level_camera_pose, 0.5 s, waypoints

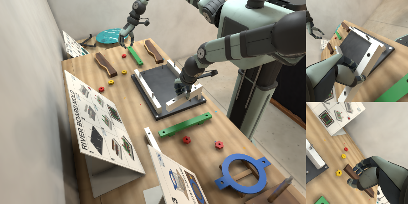R -176 509 995, -1 100 -1, -87 -1 -49, 25, tips 13 20 104, 18 58 105, 3 58 105, -11 58 102. L 98 564 618, 7 99 -15, 41 -16 -90, 15, tips 13 -25 104, 15 -53 106, 4 -52 105, -11 -49 102. Base. Camera 681, -5 69 72, 100 7 0
R456627499499600499413499451025t500500500i500500500m500500500r500500500 L525641404507599485541484410015t500500500i500500500m500500500r500500500 B500500500

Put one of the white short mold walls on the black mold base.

Rm500499500 L521645416505599484531483406001t499476491i501518493m500504498r500503498
